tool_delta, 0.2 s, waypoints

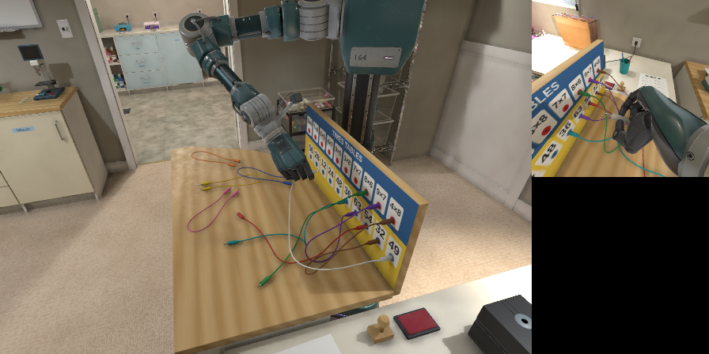R 100 459 699, 48 87 13, 26 0 -96, 1, tips 17 35 106, 19 56 108, 7 45 63, -10 43 56, -22 42 51. Base. Camera 689, -2 55 84, 100 4 0

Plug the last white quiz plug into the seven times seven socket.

R504500507500500499499t501505498i501495497m500500500r501499500l500500500 B500500500
